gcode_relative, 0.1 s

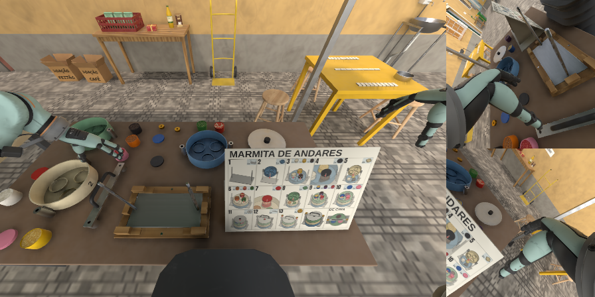R 400 -407 338, -1 0 -100, 99 17 -1, 81, tips 13 -10 103, 18 89 104, 3 90 105. L 418 383 190, -2 10 -99, -22 97 11, 81, tips 13 10 103, 18 -89 104, 3 -90 105. Base. Head 0 43. Camera 145 1 573, 63 0 -78, 0 -100 0

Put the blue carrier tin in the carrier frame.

T1 G91 G1 X0.3 Y0.1 Z0.0
T2 G91 G1 X13.5 Y-35.6 Z-15.3 A-1.9 B-0.8 C-8.3 S80.6
